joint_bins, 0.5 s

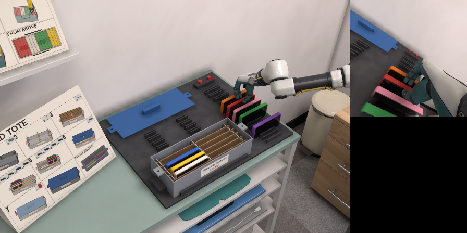R joints -10 56 78 21 -47 71, 375 -670 89, 12 -1 -99, 50 -86 7, 18, tips 15 30 125, 24 63 125, 7 63 126, -10 40 66, -22 39 59. Torso joints 435. Base. Camera 720 555 1106, -5 -74 -67, -100 7 -1

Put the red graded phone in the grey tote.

132 123 123 126 130 124 47 128 128 128 128 128 128 127 128 128 128 128 128 128 128 128 128 128 128 128
